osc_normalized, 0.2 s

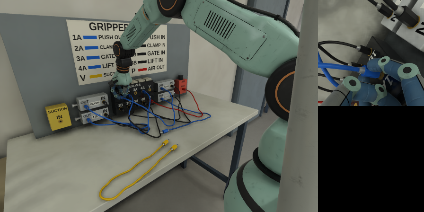R 692 39 131, 31 0 -95, 95 -1 31, 21, tips 0 28 99, 12 -4 142, -14 -4 142. Base. Camera -83 405 413, 72 -58 -37, -63 -78 -1

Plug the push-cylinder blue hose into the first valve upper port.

[0.000, 0.000, 0.000, 0.000, 0.000, 0.000, 0.61, 0.000, -0.024, 0.007, 0.031, 0.002, -0.006, -0.038, 0.002, 0.001, 0.000, 0.000, 0.000]
